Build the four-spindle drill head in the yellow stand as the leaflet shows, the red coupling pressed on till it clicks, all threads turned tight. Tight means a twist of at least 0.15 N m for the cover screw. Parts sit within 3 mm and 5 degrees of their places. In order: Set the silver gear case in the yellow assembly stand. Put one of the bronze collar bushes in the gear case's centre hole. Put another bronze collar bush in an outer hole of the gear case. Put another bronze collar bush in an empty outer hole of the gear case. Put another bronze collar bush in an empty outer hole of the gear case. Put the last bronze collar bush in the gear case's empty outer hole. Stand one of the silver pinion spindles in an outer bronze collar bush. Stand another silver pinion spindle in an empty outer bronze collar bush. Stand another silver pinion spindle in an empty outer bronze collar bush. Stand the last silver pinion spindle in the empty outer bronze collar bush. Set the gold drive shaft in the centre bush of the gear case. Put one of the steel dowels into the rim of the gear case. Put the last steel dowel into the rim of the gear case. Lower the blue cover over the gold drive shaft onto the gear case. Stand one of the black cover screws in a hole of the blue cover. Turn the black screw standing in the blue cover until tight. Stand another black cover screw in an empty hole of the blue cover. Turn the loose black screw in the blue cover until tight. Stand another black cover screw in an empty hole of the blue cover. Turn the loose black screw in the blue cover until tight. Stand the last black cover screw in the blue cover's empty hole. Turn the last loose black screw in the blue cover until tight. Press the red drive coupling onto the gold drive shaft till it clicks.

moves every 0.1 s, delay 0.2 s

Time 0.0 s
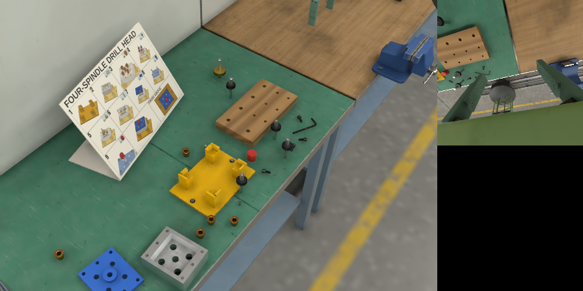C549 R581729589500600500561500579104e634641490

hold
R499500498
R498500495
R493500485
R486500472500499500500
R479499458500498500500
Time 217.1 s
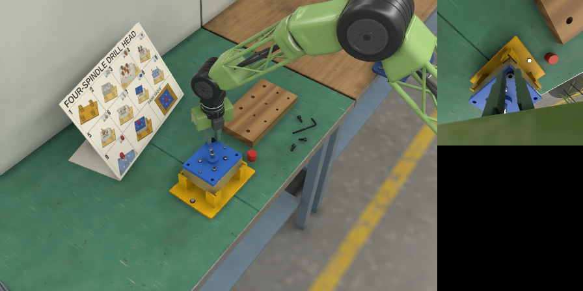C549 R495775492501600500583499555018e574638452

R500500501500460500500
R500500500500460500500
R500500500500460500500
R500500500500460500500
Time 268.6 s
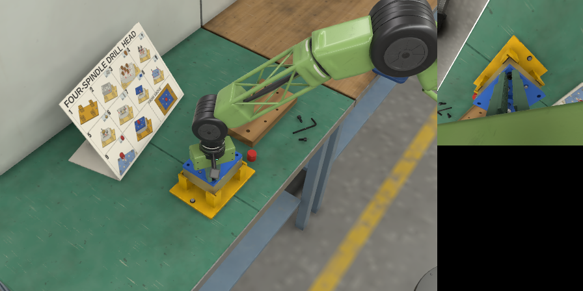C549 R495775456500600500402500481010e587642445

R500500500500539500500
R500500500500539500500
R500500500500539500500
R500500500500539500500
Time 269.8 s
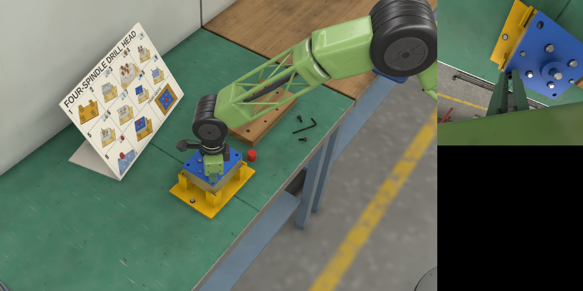C549 R495775456500600500498500600010e587642445

R500500500500539500500
R500500500500539500500
R500500500500539500500
R500500500500539500500
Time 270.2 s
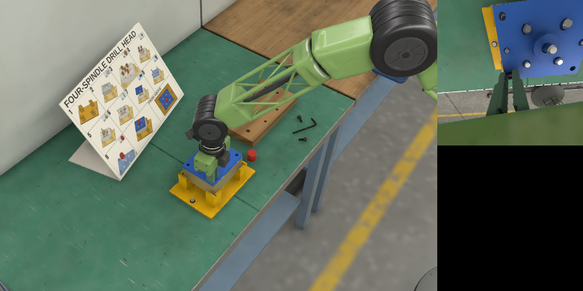C549 R495775456500600500561500579010e587642445

R500500500500540500500
R500500500500540500500
R500500500500539500500
R500500500500539500500
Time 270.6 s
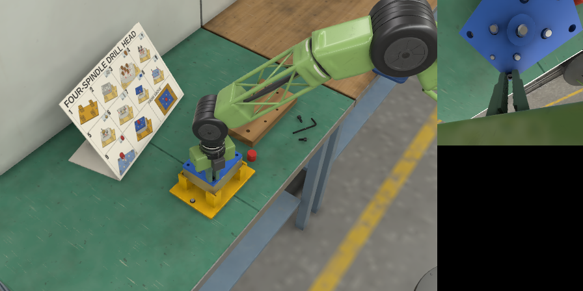C549 R495775456500600500593500537010e587642445

R500500500500539500500
R500500500500539500500
R500500500500539500500
R500500500500539500500
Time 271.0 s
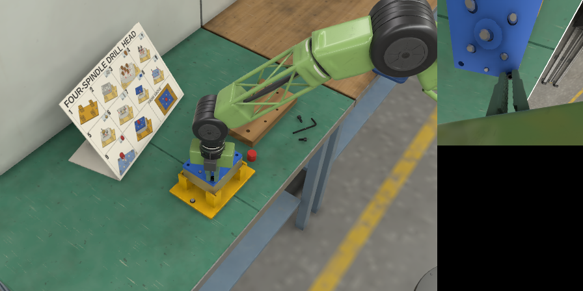C549 R495775457500600500596500471010e587642445

R500500500500539500500
R500500500500539500500
R500500500500540500500
R500500500500540500500
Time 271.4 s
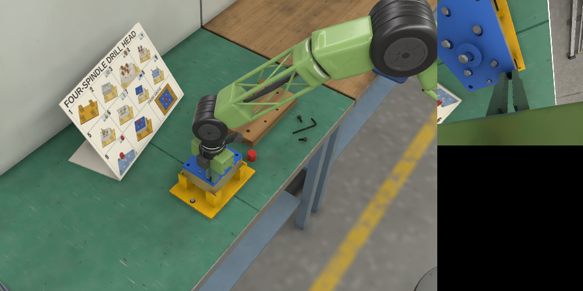C549 R495775456500600500562500422010e587642445

R500500500500537500510
R500500500500524500508
hold
R500500500500501500500
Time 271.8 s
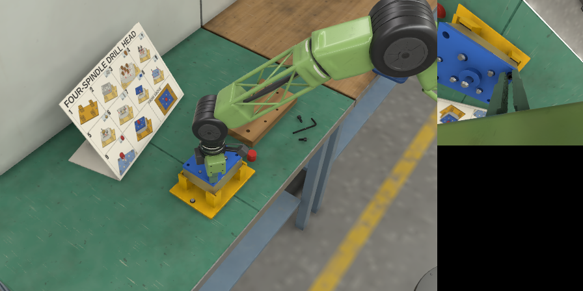C549 R495775456500600500511500401019e587642445

hold
hold
R500500500500483500500
R500500499500466500500
R500500499500461500500
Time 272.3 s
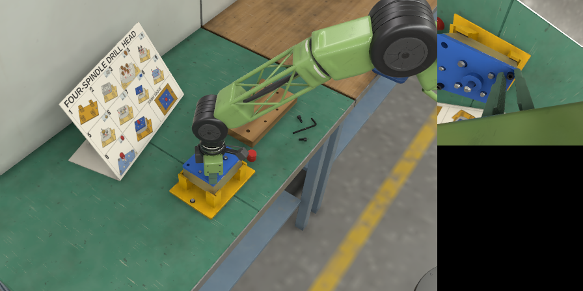C549 R495775457500600500507500400018e587642445

R500500500500461500500
R500500501500461500500
R500500500500461500500
R500500500500461500500
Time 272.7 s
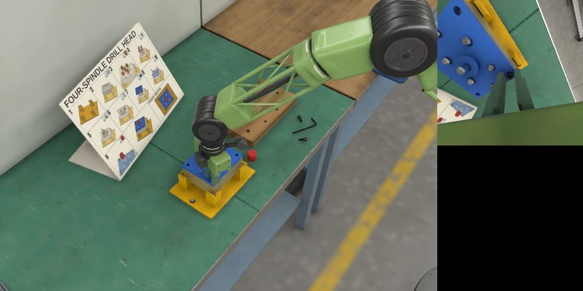C549 R495775456500600500565500424018e587642445

R500500500500461500500
R500500500500461500500
R500500500500460500500
R500500500500460500500
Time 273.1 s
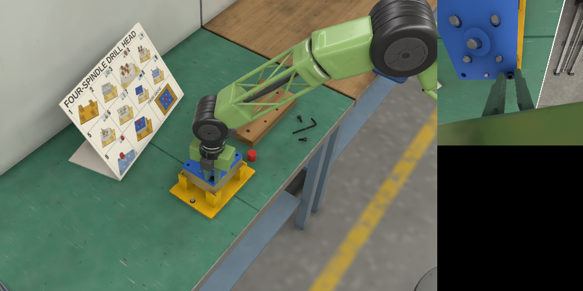C549 R495775456500600500597500474018e587642445

R500500500500461500500
R500500500500461500500
R500500500500461500500
R500500500500461500500
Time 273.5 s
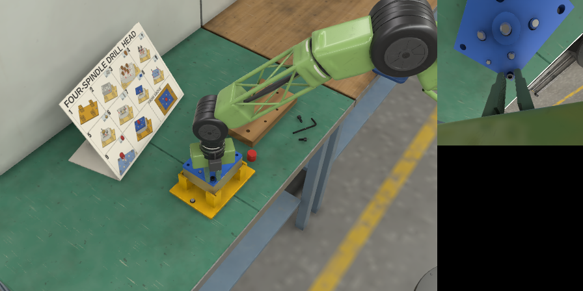C549 R495775456500600500594500534018e587642445

R500500500500461499500
R500500500500461499500
R500501500500461500500
R500500500500461500500
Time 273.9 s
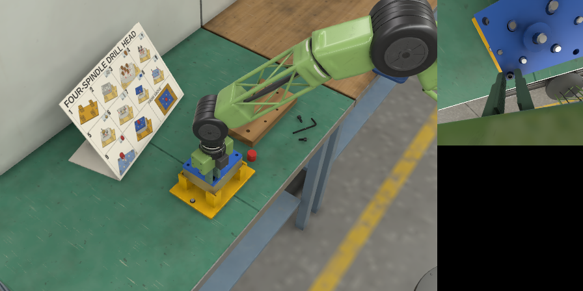C549 R495775456500600500558500581018e586642445

R500500500500461500500
R500500500500461500500
R500500500500461500500
R500500500500460500500
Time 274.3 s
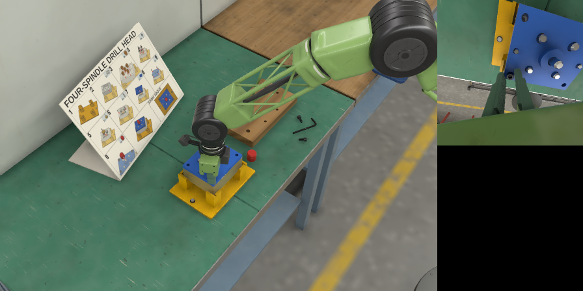C549 R495775456500600500502500600018e586642445

R500500500500460500500
R500499500500461500500
R500500500500461500500
R500501500500461500500
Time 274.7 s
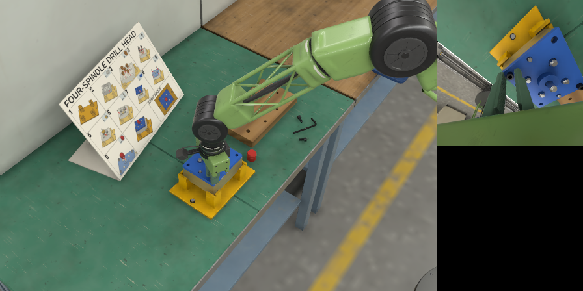C549 R495775456500600500444500583018e587642445

R500500500500461500500
R500500500500461500500
R500500500500461500500
R500500500500461500500
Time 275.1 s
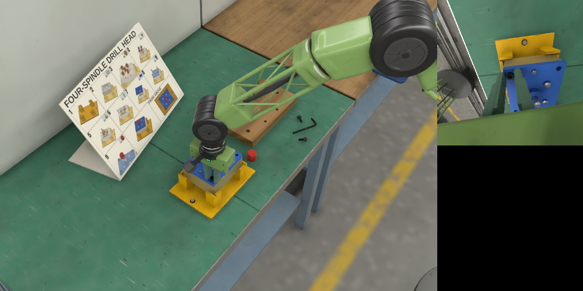C549 R495775456500600500407500537018e587642445

R500500500500461500500
R500500500500461500500
R500500500500461500500
R500500500500462500482
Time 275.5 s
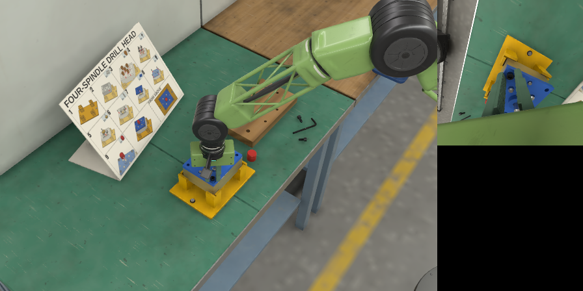C549 R495775456500600500402500478018e587642445

R500500500500476500500
R500500500500492500500
hold
R500500500500500500500
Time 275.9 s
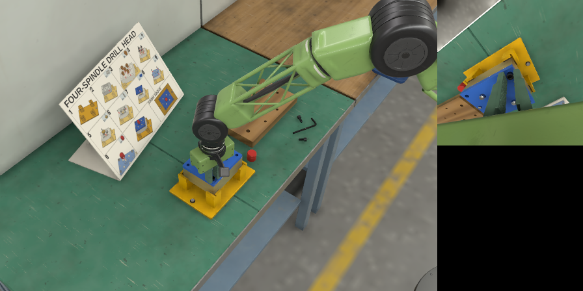C549 R495775456500600500421500438011e587642445

hold
hold
hold
R500500500500517500500
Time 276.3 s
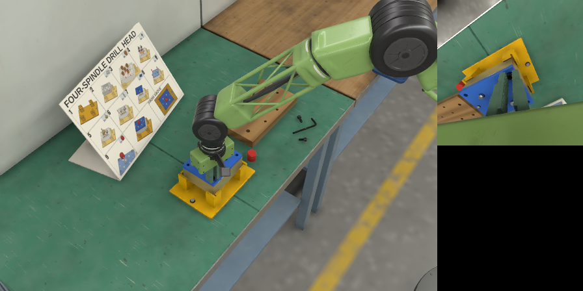C549 R495775456500600500422500438010e587642445

R500500500500534500500
R500500500500539500500
R500500500500539500500
R500500500500539500500
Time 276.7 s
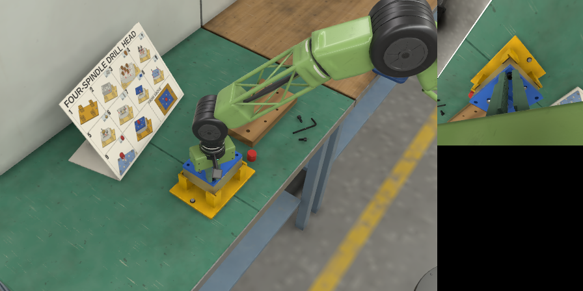C549 R495775456500600500403500474010e586642445

R500500500500539500500
R500500500500539500500
R500500500500539500500
R500500500500539500500
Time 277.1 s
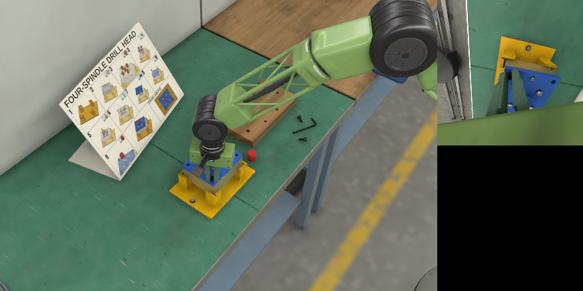C549 R495775456500600500406500533010e586642445

R500500500500539500500
R500500500500539500500
R500500500500539500500
R500500500500540500500
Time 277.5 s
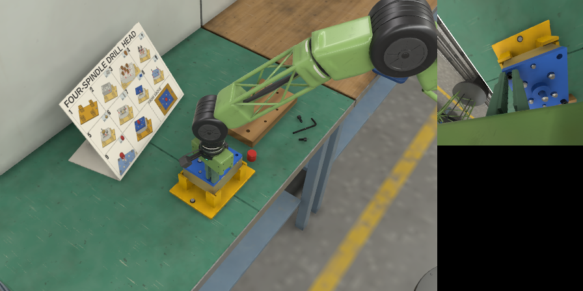C549 R495775456500600500441500581010e586642445

R500500500500540500500
R500500500500539500500
R500500500500539500500
R500500500500539500500
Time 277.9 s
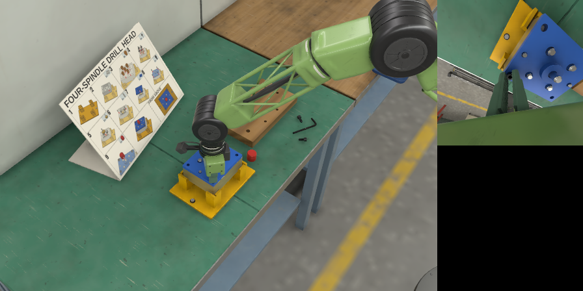C549 R495775456500600500498500600010e586642445

R500500500500539500500
R500500500500539500500
R500500500500539500500
R500500500500539500500
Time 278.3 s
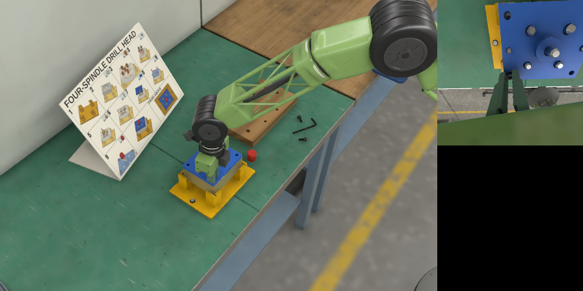C549 R495775456500600500555500584010e586642445

R500500500500539500500
R500500500500540500500
R500500500500540500500
R500500500500539500500
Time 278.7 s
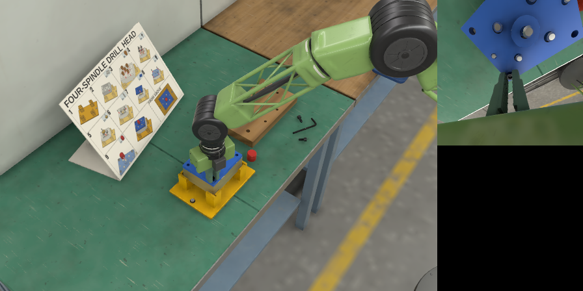C549 R495775456500600500593500537010e586642445

R500500500500539500500
R500500500500539500500
R500500500500539500500
R500500500500539500500
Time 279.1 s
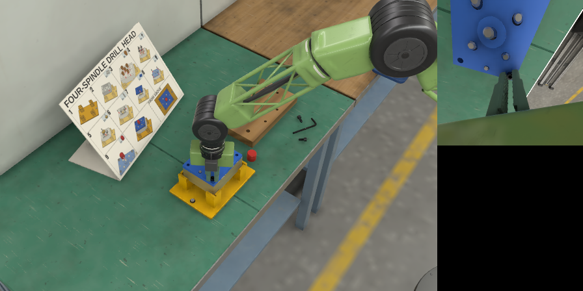C549 R495775456500600500598500478010e586642445

R500500500500539500500
R500500500500539500500
R500500500500540500500
R500500500500540500500
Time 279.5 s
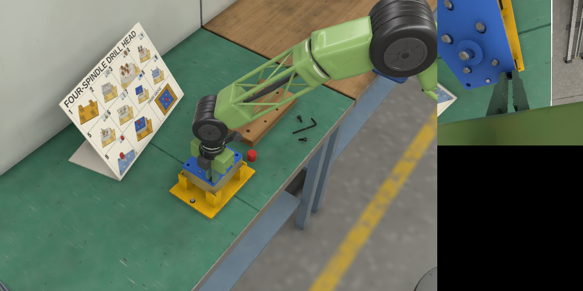C549 R495775456500600500568500427010e586642445

R500500500500539500500
R500500500500537500510
R500500500500524500508
hold
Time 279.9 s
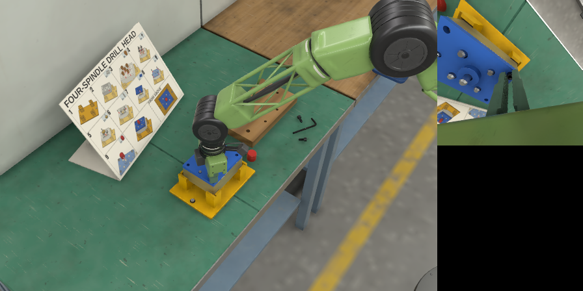C549 R495775456500600500515500401010e586642445

R500500500500501500500
hold
hold
R500500500500483500500
R500500500500466500500
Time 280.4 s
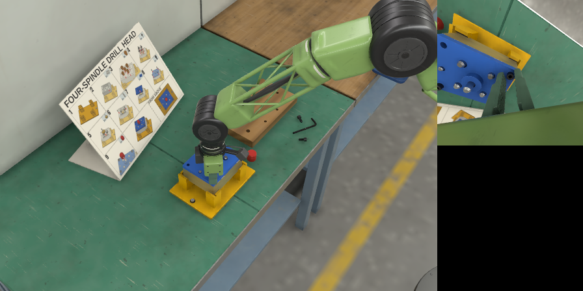C549 R495775456500600500507500400018e586642445

R500500500500460500500
R500500500500459500500
R500500500500460500500
R500500500500460500500
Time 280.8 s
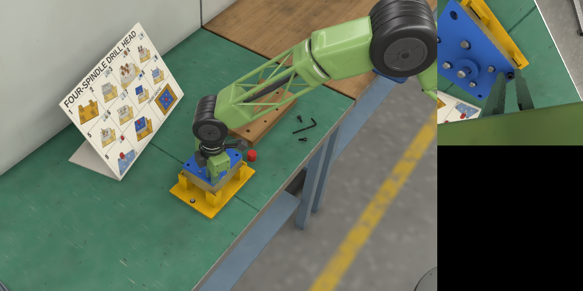C549 R495775456500600500560500420018e586642445

R500500500500460500500
R500500500500460500500
R500500500500460500500
R500500500500460500500
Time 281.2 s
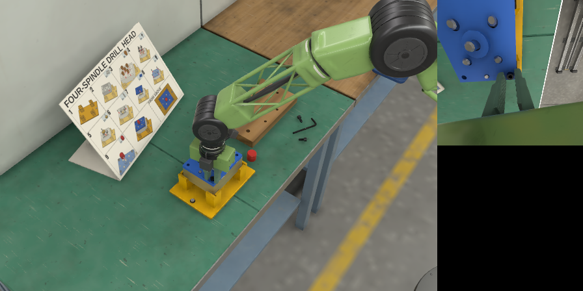C549 R495775456500600500595500469018e586642445

R500500500500460500500
R500500499500460500500
R500500499500460500500
R500500500500459500500
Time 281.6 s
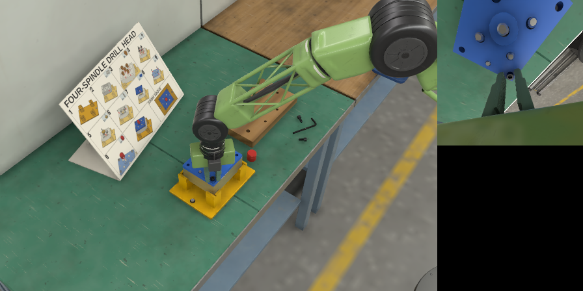C549 R495775456500600500595500530018e586642445

R500500501500459500500
R500500500500460500500
R500500500500460500500
R500500500500460500500
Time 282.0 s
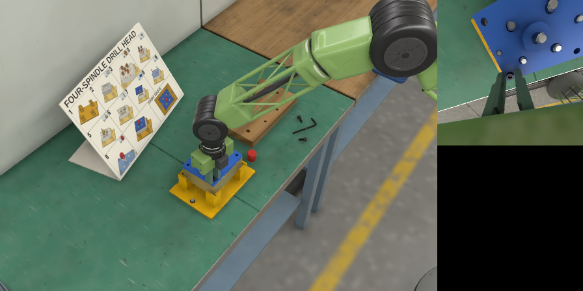C549 R495775456500600500560500580018e587642445

R500500500500460500500
R500500500500460500500
R500500500500460500500
R500500500500460500500
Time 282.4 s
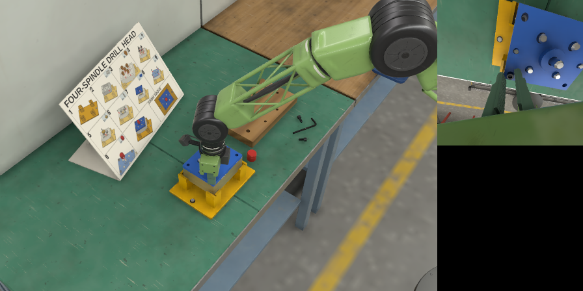C549 R495775456500600500502500600018e587642445

R500500500500460500500
R500500500500460500500
R500500500500460500500
R500500500500460500500
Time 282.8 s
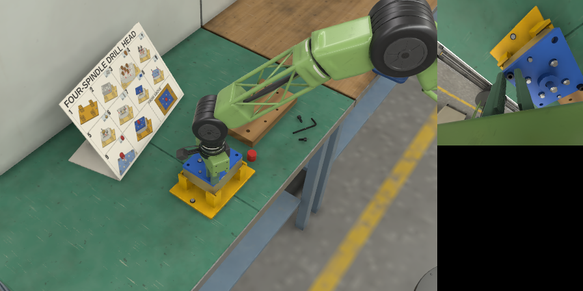C549 R495775456500600500444500583018e586642445

R500500500500460500500
R500500500500469500482
R500500500500485500500
hold
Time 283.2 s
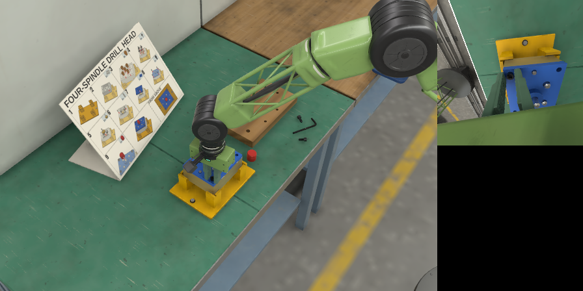C549 R495775456500600500408500540018e586642445

hold
hold
hold
hold
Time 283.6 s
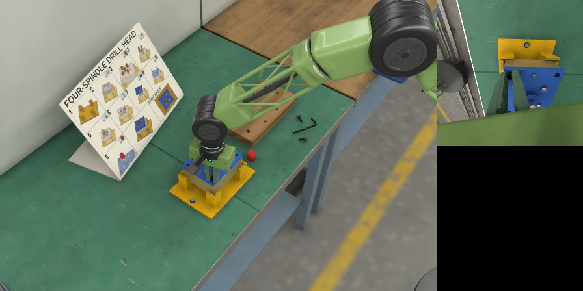C549 R495775456500600500407500537010e586642445

hold
R500500500501517500500
R500500500501534500500
R500500500500539500500
R500500500500539500500
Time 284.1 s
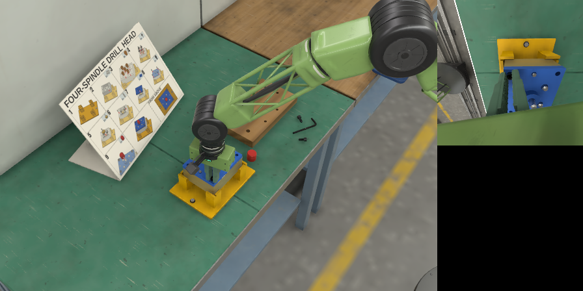C549 R495775456500600500415500553010e586642445

R500500500500540500500
R500500500500540500500
R500500500500540500500
R500500500500540500500
